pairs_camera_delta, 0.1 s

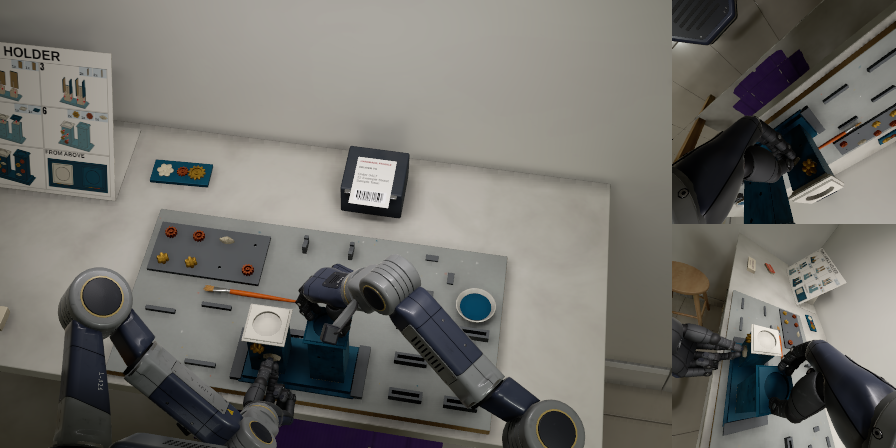R -16 157 1655, 2 58 81, -76 -52 39, 42, tips 15 19 124, 24 76 125, 6 75 125, -10 40 66, -21 39 59. L -112 241 1704, 16 -76 63, 0 -64 -77, 0, tips 15 -41 125, 24 -51 125, 6 -52 125, -10 -40 66, -21 -39 59. Base. Camera 1621, -2 -58 -81

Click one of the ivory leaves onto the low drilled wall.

R: position x=+2 y=+6 z=+7 rotation rx=-0.2 ry=+0.0 rz=+0.0 grip=+8 thumb thumb_x=-1 thumb_y=-6 thumb_z=+1 index index_x=+0 index_y=+0 index_z=+0 middle middle_x=+0 middle_y=+4 middle_z=+2 ring ring_x=+0 ring_y=+0 ring_z=+0 little little_x=+0 little_y=+0 little_z=+0 | L: position x=+3 y=-3 z=+3 rotation rx=-0.1 ry=+0.0 rz=+0.0 thumb thumb_x=+1 thumb_y=-14 thumb_z=-6 index index_x=-2 index_y=+8 index_z=-3 middle middle_x=+0 middle_y=+6 middle_z=-4 ring ring_x=+0 ring_y=+0 ring_z=-3 little little_x=+1 little_y=+0 little_z=-3 | base forward=+0 left=+0 turn_left=+0.0
